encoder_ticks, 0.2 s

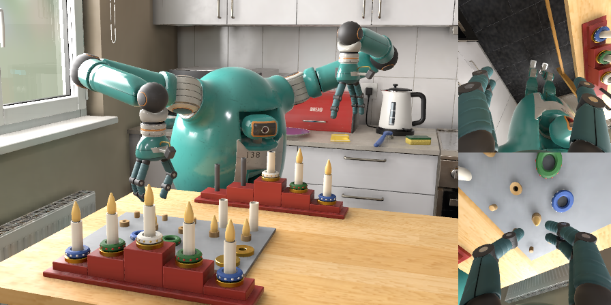R joints 118 113 -115 106 -77 80 -83, 341 -515 95, -1 1 -100, 8 -100 -1, 34, tips 0 -26 145, 12 24 146, -12 25 147. L joints 111 69 -62 117 -62 101 -1, 350 155 251, 1 0 -100, 19 -98 0, 126, tips 0 75 145, 12 -74 147, -12 -74 147. Torso joints 475. Base. Camera 1485 -1167 467, -78 60 -20, 61 79 1
3388,3336,738,3259,1176,2962,1101,34,0,-26,145,12,24,146,-12,25,147,3308,2829,1341,3383,1346,3199,2041,126,0,75,145,12,-74,147,-12,-74,147,475,0,0,2048

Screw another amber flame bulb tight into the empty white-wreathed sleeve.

3373,3333,730,3263,1169,2937,1096,34,0,-25,146,12,24,146,-12,25,147,3308,2829,1341,3383,1346,3200,2041,126,0,75,145,12,-74,147,-12,-74,147,475,0,0,2048
